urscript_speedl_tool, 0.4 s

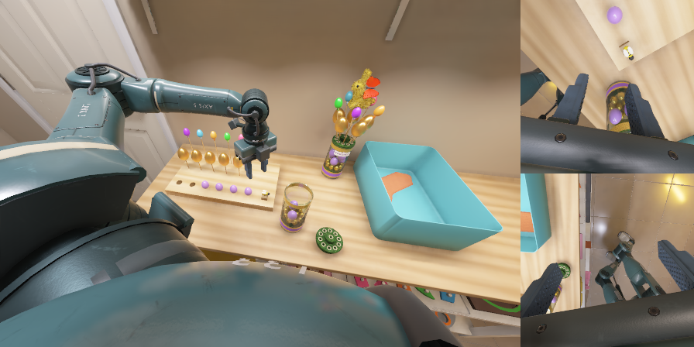R 530 118 -5, 0 100 -1, 15 -1 -99, 110. L -11 386 385, 0 100 1, 83 -1 56, 43. Base. Head 37 46. Camera 601, 0 72 70, 100 0 0

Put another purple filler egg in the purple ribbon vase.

speedl(in_tool([0.000, 0.000, 0.000, 0.00, 0.00, 0.00]), a=5) # right
rq_move(0) # right
speedl(in_tool([0.176, -0.114, 0.098, 0.01, 0.00, -0.05]), a=5) # left
rq_move(155) # left
set_base([0.000, 0.000, 0.000])
set_head([0.00, 0.00])
